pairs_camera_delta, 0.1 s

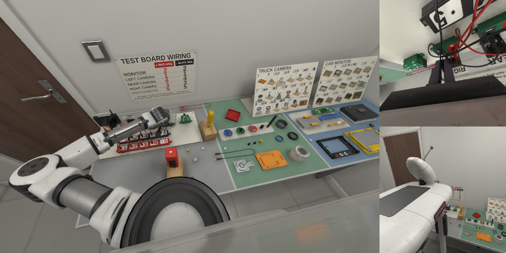R -125 -44 775, 4 0 100, -100 -6 4, 8. Base. Head -11 52. Camera 659, 0 -61 -79

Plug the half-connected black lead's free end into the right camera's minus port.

position x=+1 y=+1 z=+3 grip=-8 | base forward=+0 left=+0 turn_left=+0.0 | head pan=+0.1 tilt=+0.0
